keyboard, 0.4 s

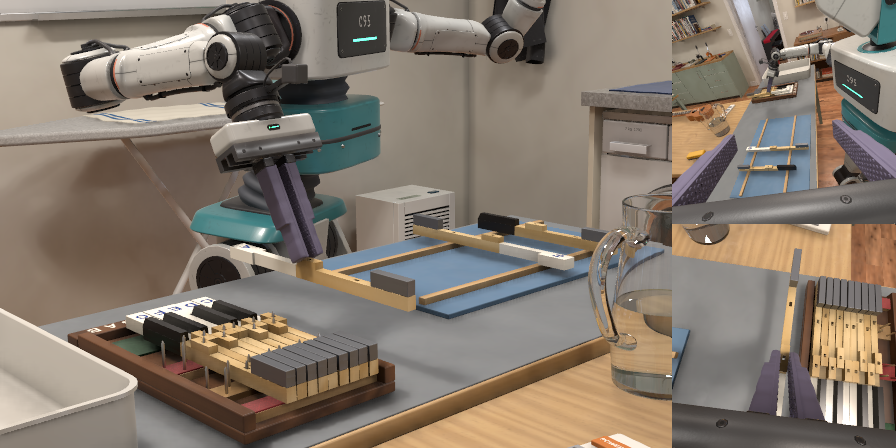R -46 302 1224, 32 88 -36, -76 1 -65, 11. L 359 -43 2006, -52 38 -76, -79 13 60, 128. Base. Camera 423, -1 22 98, 100 3 0

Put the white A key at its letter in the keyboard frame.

R> a74 f1 s66 x11
